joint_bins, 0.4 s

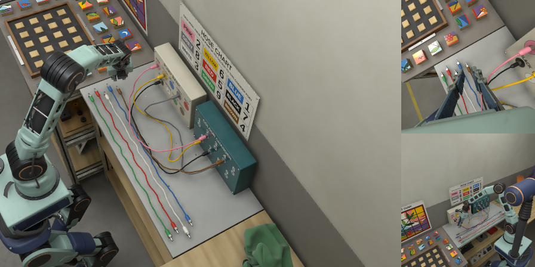R joints 9 26 34 109 8 34 -56, 499 256 132, 13 39 -91, 94 -33 -1, 24. Torso joints 316. Base. Camera -12 -875 1543, 37 42 -83, 81 -58 6

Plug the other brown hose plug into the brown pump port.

126 159 130 117 112 125 99 44 128 128 128 128
